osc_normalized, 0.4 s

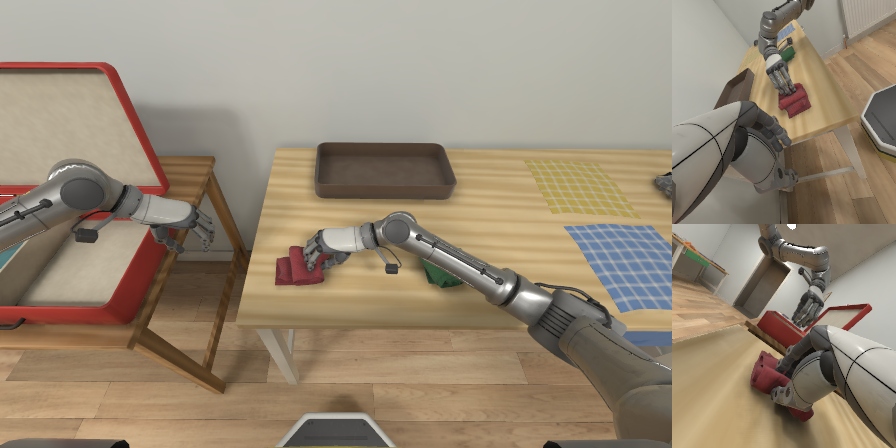R 514 52 846, -1 50 -87, -2 86 50, 13, tips 15 32 135, 26 62 136, 7 62 137, -11 60 132. L 507 331 934, 0 1 -100, -27 96 1, 36, tips 14 -24 135, 25 -77 136, 6 -77 135, -12 -77 131. Base. Head 0 50. Camera 131 2 1467, 64 0 -77, 0 -100 0

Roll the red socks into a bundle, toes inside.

[0.000, 0.002, -0.015, 0.000, 0.000, 0.000, 1.00, 0.006, 0.091, -0.026, -0.010, -0.028, -0.017, -0.003, -0.008, -0.017, -0.002, -0.023, -0.003, 0.000, 0.000, 0.000, 0.000, 0.000, 0.000, 0.30, 0.000, 0.000, 0.000, 0.000, 0.000, 0.000, 0.000, 0.000, 0.000, 0.000, 0.000, 0.000, 0.000, 0.000, 0.000, 0.000, 0.000]
